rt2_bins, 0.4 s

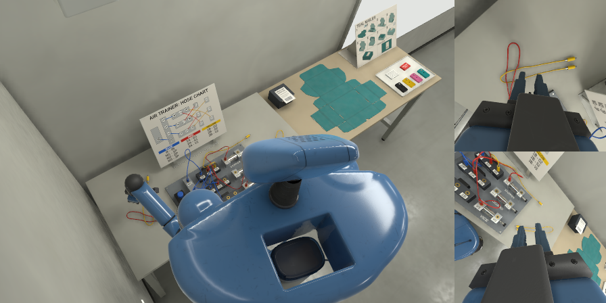R 434 -279 300, 60 30 -74, 79 -37 50, 22. L 467 440 127, 16 10 -98, 88 -47 10, 22. Base. Camera -262 286 1586, 49 -20 -85, -32 -95 4

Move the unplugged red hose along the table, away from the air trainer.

0 128 128 128 128 128 128 195 122 153 74 107 157 130 195 128 128 128
